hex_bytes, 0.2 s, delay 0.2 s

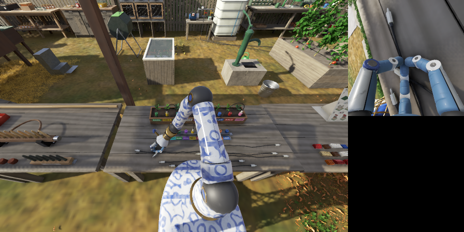R -144 809 337, -61 74 -29, 66 67 33, 3, tips 0 -14 143, 7 2 143, -7 0 142. Base. Head 0 51. Camera 826, 0 78 63, 100 0 0

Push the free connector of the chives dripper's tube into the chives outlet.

800800800800800800D0A8008008008008008007D982B812800800800800800
